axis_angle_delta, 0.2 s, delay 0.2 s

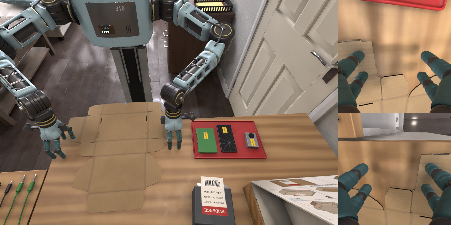R 544 -231 838, 21 0 -98, -98 2 -21, 82, tips 19 -46 131, 19 52 131, -19 52 130, -19 -46 131. L 538 219 836, 22 0 -98, 98 0 22, 82, tips 19 46 131, 19 -52 131, -19 -51 130, -19 46 131. Base. Camera 893 173 1478, -61 5 -79, 8 100 0

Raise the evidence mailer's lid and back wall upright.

right position: -4.3 0.1 0.4; rotation: -0.01 1.00 0.04 8.3; gripper: 7.7; thumb: 0.0 0.0 0.0; index: 0.0 -0.6 0.1; middle: 0.0 -0.5 0.1; ring: 0.0 0.0 0.0
left position: -10.5 0.0 -0.2; rotation: 0.02 1.00 0.01 12.1; gripper: 7.6; thumb: 0.0 0.0 0.0; index: 0.0 0.5 0.0; middle: 0.0 0.5 0.0; ring: 0.0 0.0 0.0
base: 0.0 0.0 0.0
